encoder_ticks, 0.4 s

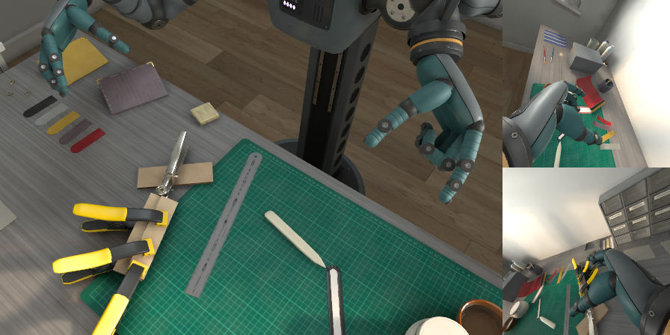R joints 42 34 1 104 73 -79 59, 515 -150 255, 11 91 -40, 99 -14 -5, 96, tips 15 -12 123, 21 106 124, 4 106 125, -13 107 122, -28 104 102. L joints 8 114 16 130 -114 81 -12, 442 354 317, 89 -10 -45, 2 -97 26, 62, tips 15 6 124, 15 -98 125, 6 -44 75, -10 -40 66, -21 -39 60. Torso joints 591. Camera 803 397 721, -48 -37 -80, -61 79 0
2526,2438,2063,3233,2878,1146,2721,96,15,-12,123,21,106,124,4,106,125,-13,107,122,-28,104,102,2143,3347,2234,3527,754,2971,1907,62,15,6,124,15,-98,125,6,-44,75,-10,-40,66,-21,-39,60,591

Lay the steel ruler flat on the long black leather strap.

2528,2438,2062,3233,2878,1145,2723,96,15,-12,123,21,106,124,4,106,125,-13,107,122,-28,104,102,2350,3199,2061,3556,707,2992,1792,32,15,-14,109,16,-76,108,6,-44,75,-10,-40,66,-21,-39,60,591
